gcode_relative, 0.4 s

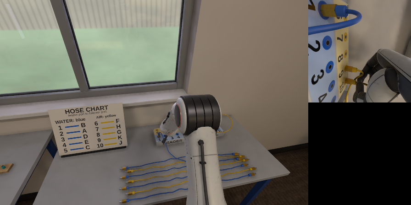R 754 -195 80, 25 -79 -56, 96 28 3, 0, tips 24 58 154, 27 74 156, 9 64 91, -14 60 81, -31 59 74. Base. Camera 29 140 774, 82 -15 -56, -18 -98 0

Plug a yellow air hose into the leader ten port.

G91 G1 X-8.9 Y27.3 Z25.5 A0.0 B0.0 C0.0 S12.8
M100 (thumb) -1.0 -19.4 4.5
M100 (index) -3.5 21.8 5.5
M100 (middle) 0.1 -3.9 7.7
M100 (ring) 0.2 -0.1 7.2
M100 (little) -0.5 -0.9 5.3
